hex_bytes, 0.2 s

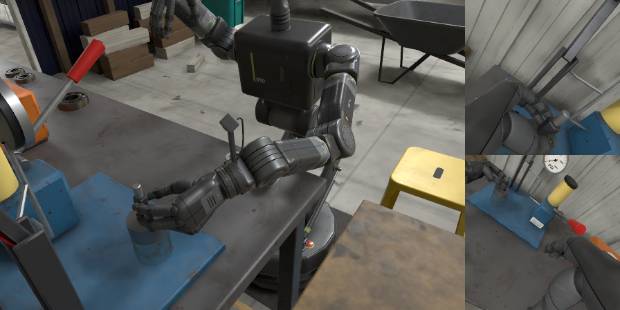R -139 239 908, 0 100 0, -61 0 -80, 96, tips 15 -12 123, 21 106 124, 4 106 125, -13 107 122, -28 104 102. L -174 416 454, -94 26 21, 21 -4 98, 19, tips 16 -23 125, 24 -57 126, 6 -57 126, -10 -43 56, -22 -42 51. Camera 566, -3 57 82, 100 5 0

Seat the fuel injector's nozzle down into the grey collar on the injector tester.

800800800800800800000800800800800800800800800800800800800800800800800800800800800800C3D7FE84B80A8057C88088027CE809800800800800800800
